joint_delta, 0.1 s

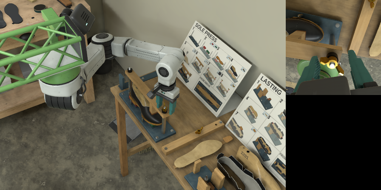R joints -49 80 85 111 -83 -98 -84, 731 -48 181, 0 0 -100, 38 -92 0, 54. Torso joints 423. Base. Camera 112 -933 1302, 36 62 -70, 87 -50 0

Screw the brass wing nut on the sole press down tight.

R494504506509498505465500 B500500500
